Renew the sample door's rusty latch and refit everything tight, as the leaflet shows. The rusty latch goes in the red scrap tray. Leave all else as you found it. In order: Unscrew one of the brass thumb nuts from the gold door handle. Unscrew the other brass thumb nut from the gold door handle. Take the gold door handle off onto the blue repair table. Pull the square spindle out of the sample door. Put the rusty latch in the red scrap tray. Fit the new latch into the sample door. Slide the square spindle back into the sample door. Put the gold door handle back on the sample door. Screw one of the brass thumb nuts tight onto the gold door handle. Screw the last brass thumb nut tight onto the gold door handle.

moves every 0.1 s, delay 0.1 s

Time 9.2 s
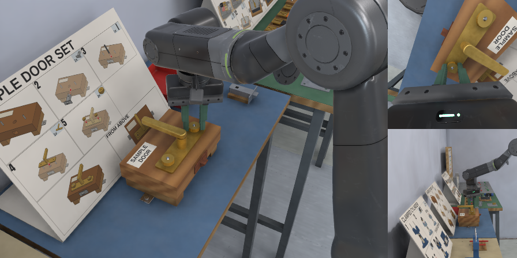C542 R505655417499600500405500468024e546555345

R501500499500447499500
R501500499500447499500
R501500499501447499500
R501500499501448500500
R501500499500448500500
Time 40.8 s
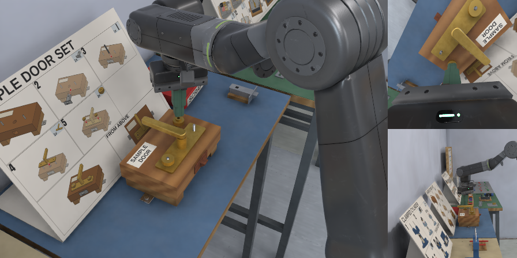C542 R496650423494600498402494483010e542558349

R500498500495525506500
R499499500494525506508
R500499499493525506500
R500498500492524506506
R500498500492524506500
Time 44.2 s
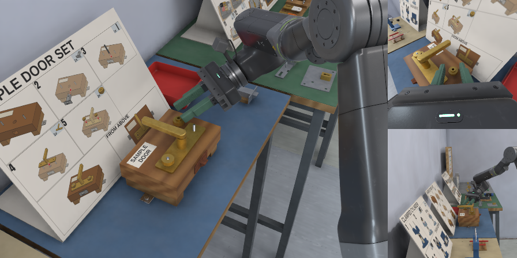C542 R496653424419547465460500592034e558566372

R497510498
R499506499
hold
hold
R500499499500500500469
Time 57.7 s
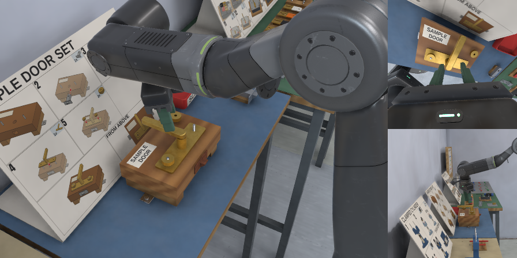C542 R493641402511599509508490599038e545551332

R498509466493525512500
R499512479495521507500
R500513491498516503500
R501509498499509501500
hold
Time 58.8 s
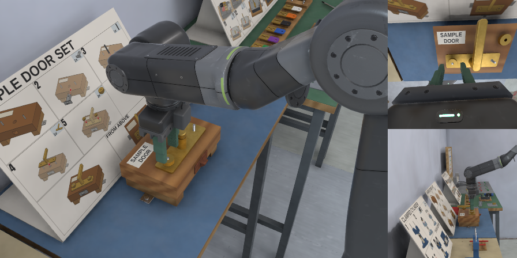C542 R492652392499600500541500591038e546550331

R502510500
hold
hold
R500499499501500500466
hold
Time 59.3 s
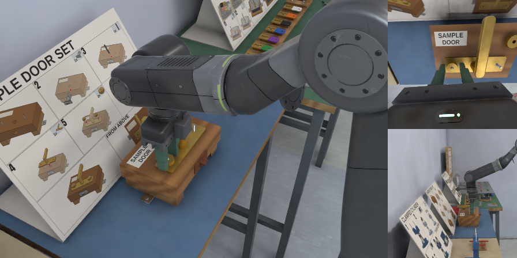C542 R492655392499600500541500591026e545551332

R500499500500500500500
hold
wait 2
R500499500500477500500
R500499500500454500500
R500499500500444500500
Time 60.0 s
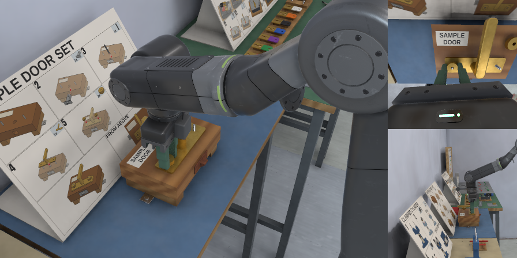C542 R492655392500600500520500598025e545551332

R500499500500443500500
R500499500500443500500
R500499500500443500500
R500499500500443500500
R501499500500443500500
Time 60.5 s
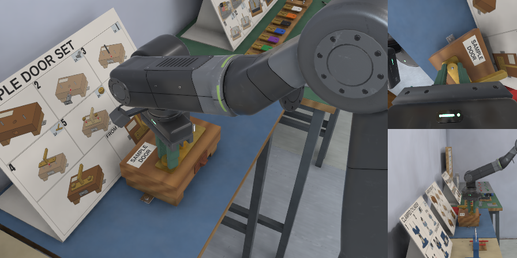C542 R492655392500600500425500567025e545551332

R501499500500444500500
R501499499500444500500
R501499499500444500500
R501499499500443500500
R501499499501443500500
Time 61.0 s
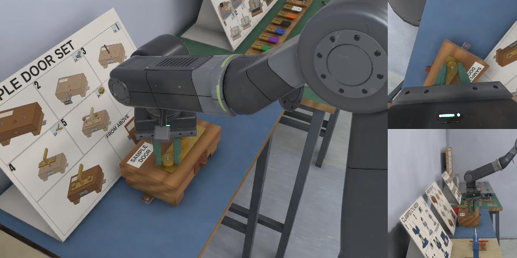C542 R492655392500600500405500469025e545551332

R501500500501444500500
R501500500500444500500
R501500500500444500500
R501500500500444500500
R501500500500444500500
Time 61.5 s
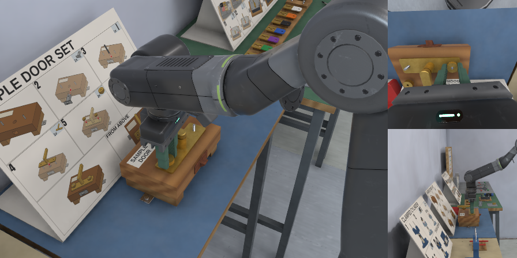C542 R492655392500600500479500402025e545551332

R501500500501444500500
R501500500501444500500
R501500500501443500500
R501500500501443500500
R501500500501444500500
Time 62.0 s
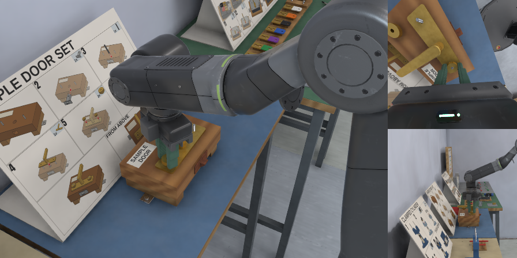C542 R492655392500600500574500433025e545551332

R501500500501444500500
R501500500501444500500
R501500500501444500500
R501500500500444500500
R501500500500447500510
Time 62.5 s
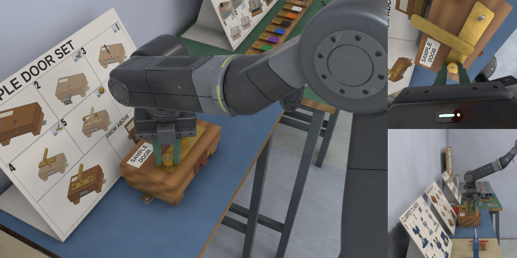C542 R492655392500600500596500529025e545551332

R501500500500467500508
R501500500500488500500
hold
hold
hold
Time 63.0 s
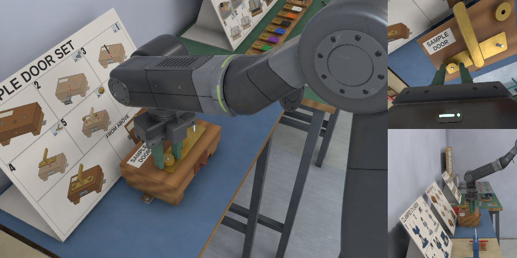C542 R492655392500600500576500564033e545551332

R500499500500504501500
R500499500500523501500
R501499499500544500500
R501499499500554500500
R501499499500556500500
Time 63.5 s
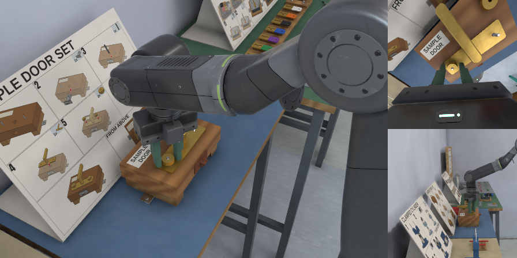C542 R492655392500600500596500526033e545551332

R501500500500556500500
R501500500500556500500
R501499500500557500500
R501499499500557500500
R501499499500556500500
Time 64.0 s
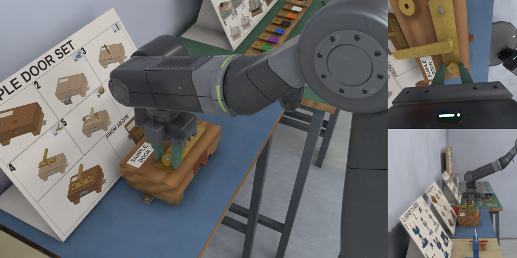C542 R492655392500600500571500430033e545551332

R501500499500556501500
R501499500500556501500
R501499500499556500500
R501499500499556500500
R501500499500556500500
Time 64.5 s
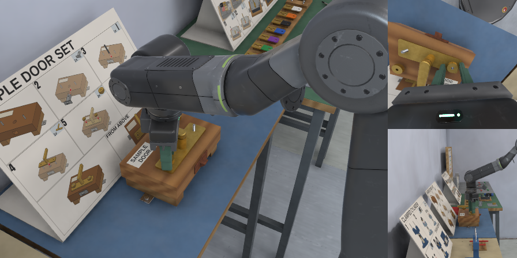C542 R492655392500600500475500403033e545551332

R501500499500557500500
R501499499500557500500
R501499500500556500500
R501499500500556501500
R501500500500556501500
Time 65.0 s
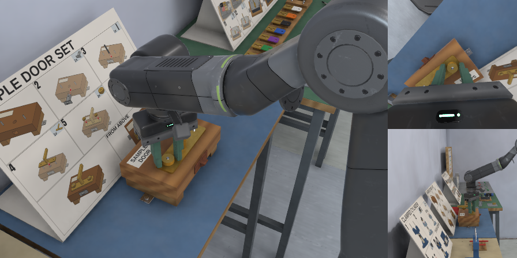C542 R492655392500600500404500473033e545551332

R501499499500556500500
R500499499500556500500
R500499499500557501500
R501500500500557501500
R502500500500556500500
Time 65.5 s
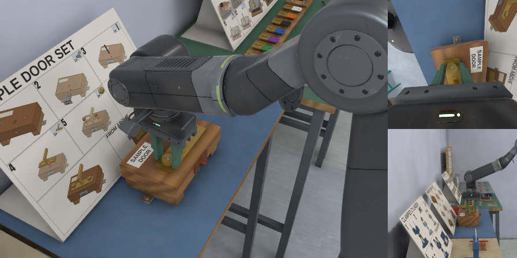C542 R492655392500600500428499570033e545551331

R501499500500556500500
R501499499500556501500
R501499499500556501500
R501499500500553500500
R500499500500533500500
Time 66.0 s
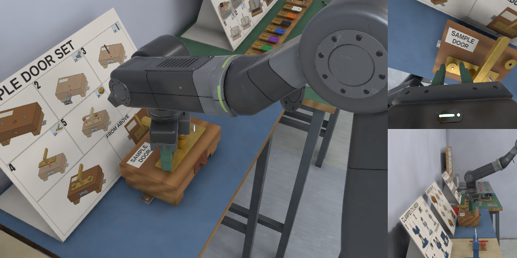C542 R492655392500600500523500597033e545551332

R501500499500512500500
hold
R501499500500500500467
hold
hold
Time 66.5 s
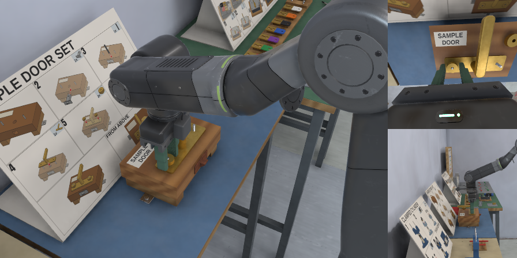C542 R492655392500600500542500591033e545551332

hold
hold
hold
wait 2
R501500500500477500500
R501500500500453500500
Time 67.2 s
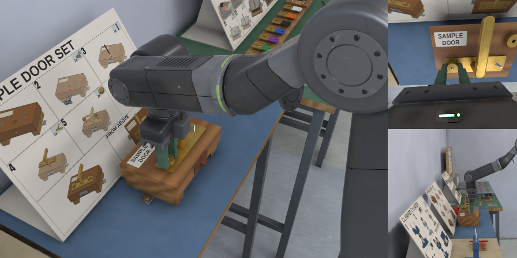C542 R492655392500600500539500592025e545551332

R501500500500444500500
R501500500501444500500
R501500500501444500500
R501500500500444500500
R501500500500444500500
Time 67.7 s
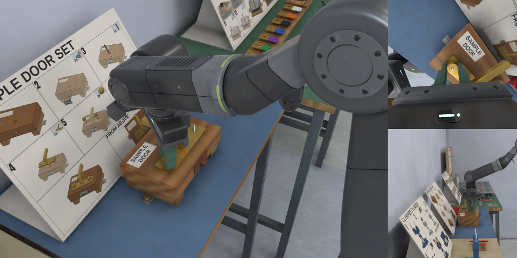C542 R492655392500600500441500581025e545551332

R501500500501443500500
R501500500501443500500
R501500500500444500500
R501500500500444500500
R501500500500443500500
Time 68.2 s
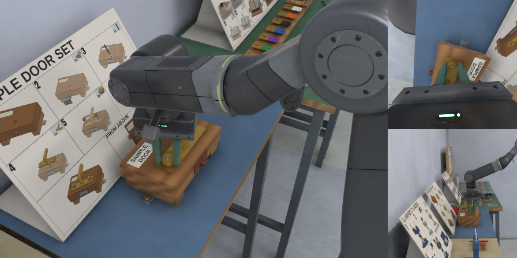C542 R492655392500600500400500490025e545551332

R501500500500443500500
R501500500500444500500
R500500500500444500500
R500500500500444500500
R500500500501444500500
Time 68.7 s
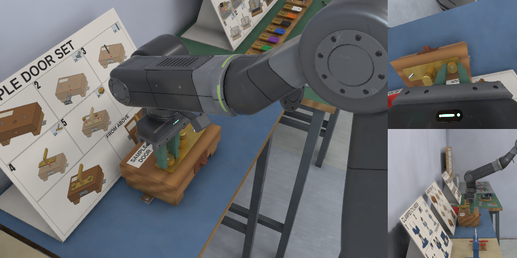C542 R492655392500600500459500409025e545551332

R500500500501443500500
R500500500500443500500
R500500500501444500500
R500500500501444500500
R500500500500444500500
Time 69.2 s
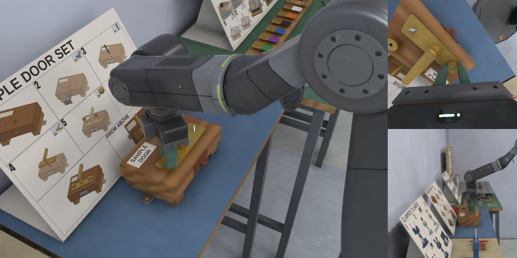C542 R492655392500600500558500418025e545551332

R500500500500443500500
R500500499500443500500
R501500499500444500500
R501500499500444500500
R501500499500444500500
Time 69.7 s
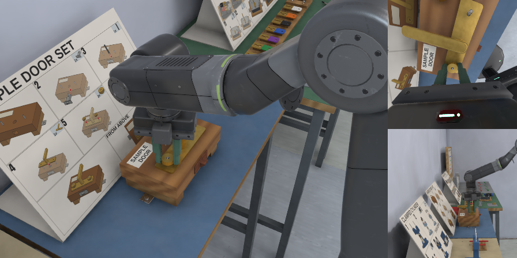C542 R492655392500600500600500509025e545551332

R501500499500447500510
R501500499500466500508
hold
hold
R501500500500504501500
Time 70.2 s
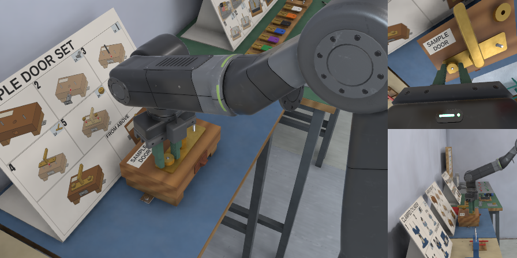C542 R492655392500600500576500565033e545551332

R501500500500523501500
R501499500500544500500
R500499500500554500500
R500499500500556500500
R501499499500557500500
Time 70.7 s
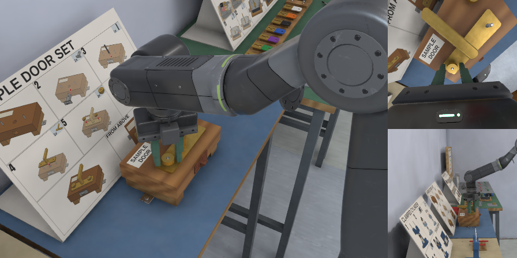C542 R492655392499600500600501506033e545551332

R501499499500557500500
R501499499500556500500
R501500500500556500500
R501500500500556500500
R501499500500556500500
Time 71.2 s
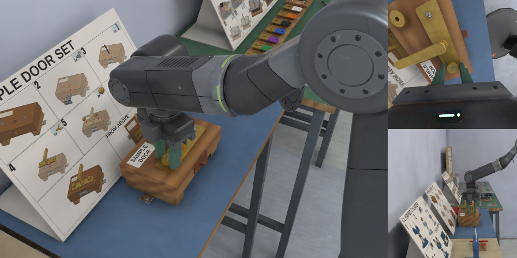C542 R492655392500600500555500417033e545551332

R501499499500556501500
R501499499500557501500
R501499499499557500500
R501500500499556500500
R501500500500556500500
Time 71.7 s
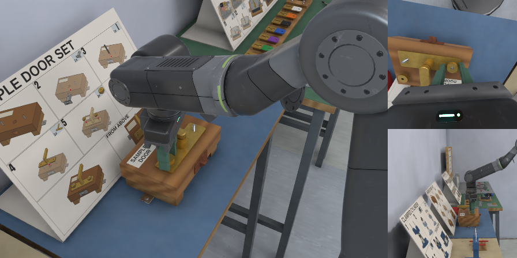C542 R492655392500600500455500410033e545551332

R501499500500556500500
R501499499500556500500
R501500499500556501500
R501500499500557501500
R501499500500557500500
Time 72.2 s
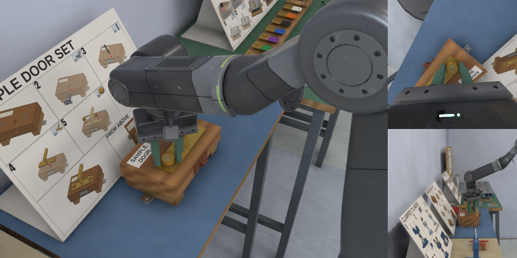C542 R492655392499600500400499504033e545551331

R501499500500556500500
R501499500500556500500
R501499499500556501500
R501499499500556501500
R501499499500556500500
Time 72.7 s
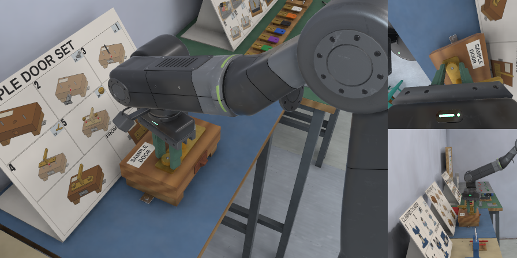C542 R492655392500600500444499583033e545551331

R501500500500556500500
R500500500500557501500
R501499500500553501500
R501499499500533500500
R501499499500512500500
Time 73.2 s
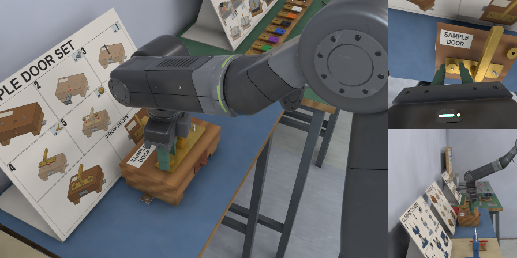C542 R492655392500600500538500592033e545551332

hold
R501499500500500500467
hold
hold
hold
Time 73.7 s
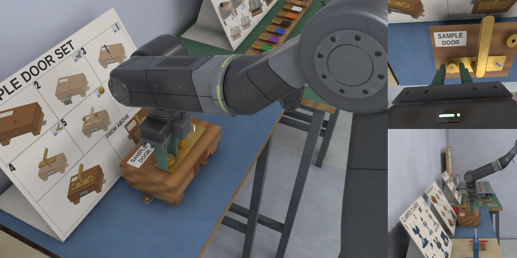C542 R492655392500600500542500591025e545551332

hold
hold
R501500500500476500500
R501500500500453500500
R501500500500445500500
R501500500500444500500
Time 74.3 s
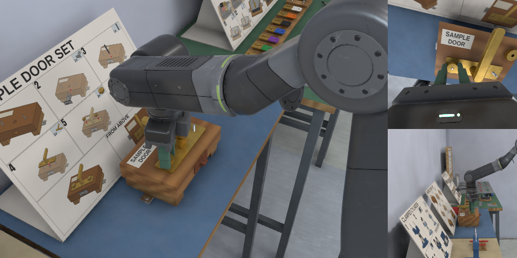C542 R492655392500600500500500600025e545551332

R501500500500444500500
R501500500500444500500
R501500500501444500500
R501500500501443500500
R501500500500443500500
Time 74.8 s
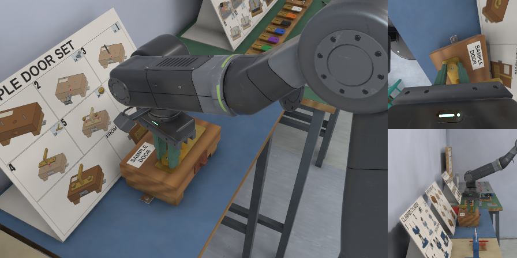C542 R492655392500600500414500551025e545551332

R501500500500444500500
R501500500500444500500
R501500500501443500500
R501500500501443500500
R501500500500444500500
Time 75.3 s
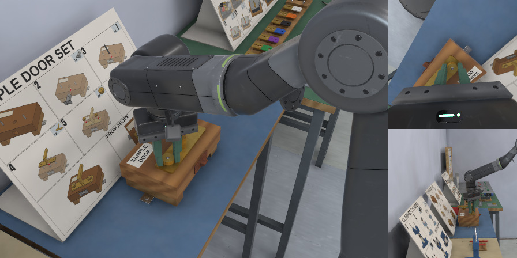C542 R492655392500600500413500450025e545550331

R501500500500444500500
R500500500501444500500
R500500500501444500500
R500500500501443500500
R500500500501443500500
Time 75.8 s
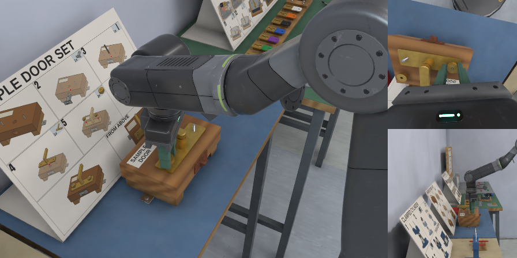C542 R492655392500600500499500400025e545551332

R500500500501444500500
R500500500501444500500
R500500500501444500500
R501500500501444500500
R501500500500443500500
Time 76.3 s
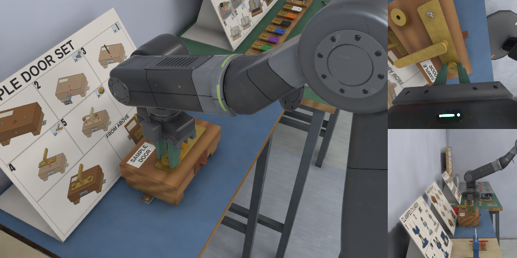C542 R492655392500600500586500449025e545551332

R501500499500443500500
R501500499500444501500
R501500499500444500500
R501501499500447500510
R501501499500467500508
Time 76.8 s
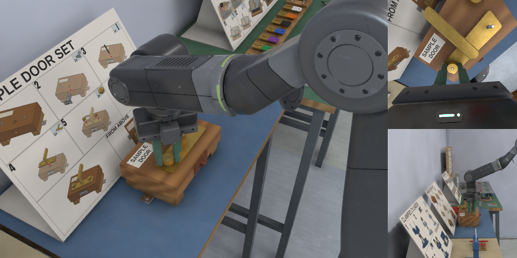C542 R492655392500600500588500548025e545551332

R501501499500488500500
hold
hold
R501499500
R501499500500504501500
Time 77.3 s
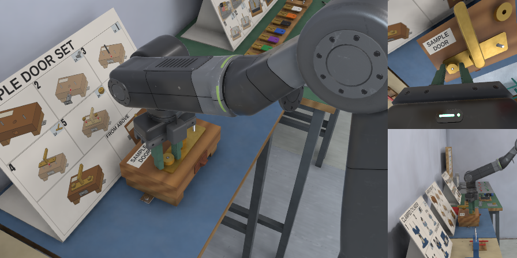C542 R492655392500600500576500565033e545551332

R501499500500523501500
R501499500500544500500
R501499500500555500500
R500499499500556500500
R501499499500556500500
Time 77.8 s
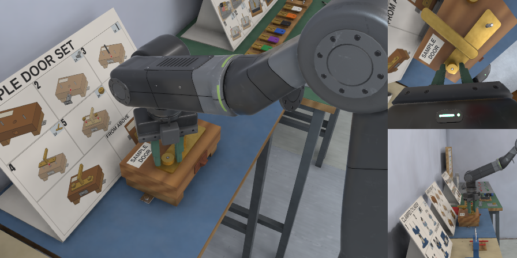C542 R492655392500600500600500495033e545551332

R501499500500556500500
R501500500500557500500
R501500499500557500500
R501499499500556500500
R501499500500556501500
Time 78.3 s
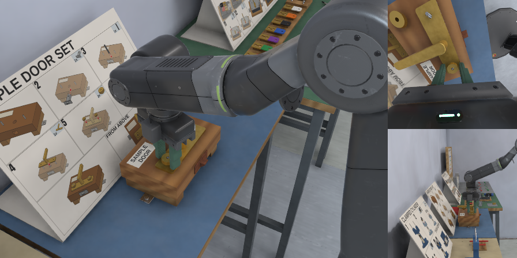C542 R492655392500600500555500416033e545551332

R501499500500556501500
R501499499499556500500
R501499499499556500500
R501500500500557500500
R501500500500557500500
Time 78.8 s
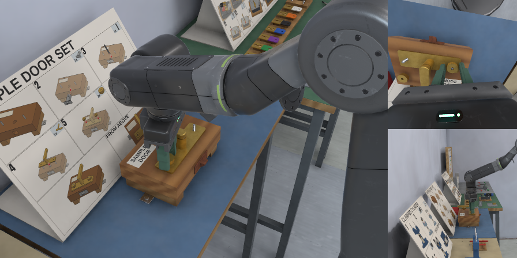C542 R492655392500600500456500410033e545551332

R500500499500556500500
R501499499500556500500
R501499499500556501500
R501499500500556501500
R501499500500556500500
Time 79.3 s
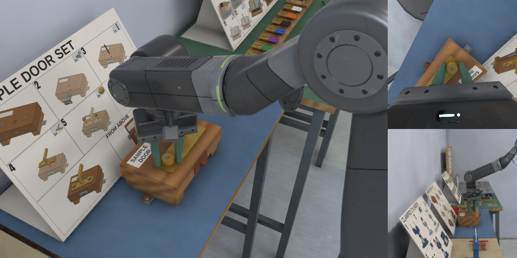C542 R492655392500600500400500493033e545551332

R501499500500556500500
R501500499500557501500
R501500499500557501500
R501499500500556500500
R501499500500556500500
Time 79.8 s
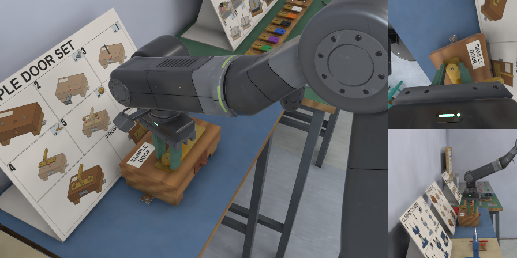C542 R492655392500600500444500583033e545551332

R501499499500556501500
R501499499500556501500
R501499500500553500500
R501500500500533500500
R501500499500512500500
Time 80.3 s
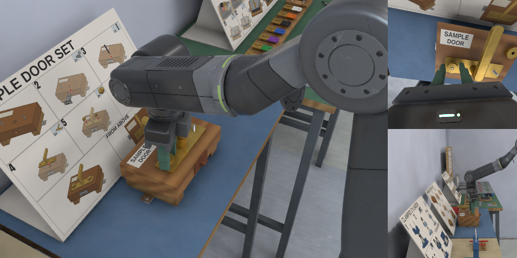C542 R492655392500600500538500592033e545551332

R501499499
R500499500500500500467
hold
hold
hold
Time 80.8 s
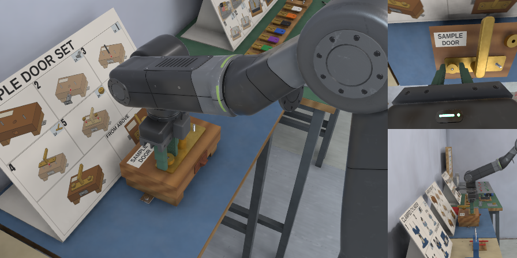C542 R492655392500600500542500591033e545551332

hold
hold
hold
hold
R502499499500477500500
R502499499500453500500
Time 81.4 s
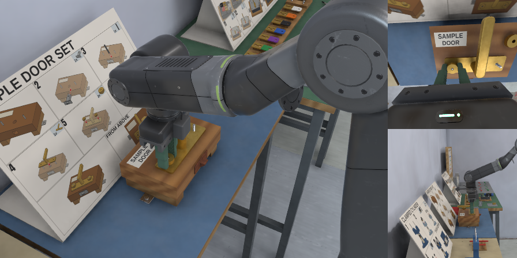C542 R492655392500600500530500595024e545551332

R502499499500444500500
R502499500500444500500
R502499500500444500500
R502499500500443500500
R501499500501443500500
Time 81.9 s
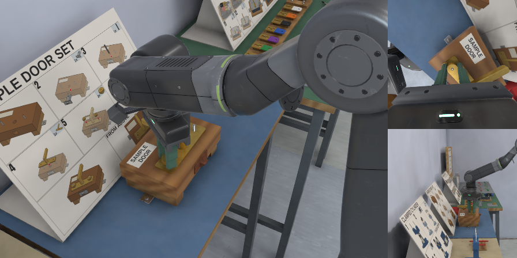C542 R492655392500600500426500567024e545551332

R501499500501443500500
R501499501500443500500
R501499501500444500500
R501500501501444500500
R501500501501444500500
